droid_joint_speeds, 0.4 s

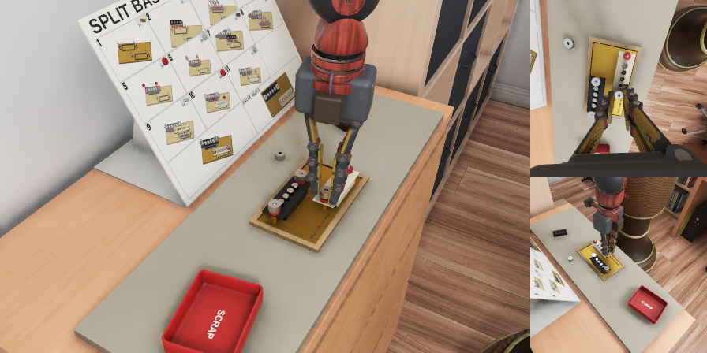R joints -20 29 33 82 0 36 -73, 598 209 848, 0 0 -100, -100 -5 0, 15. Torso joints 245. Camera 481 785 1335, 26 -73 -63, -94 -34 0

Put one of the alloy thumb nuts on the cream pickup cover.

[-0.01, 0.00, 0.00, 0.00, -0.02, 0.00, 2.26, 0.93, 0.000]
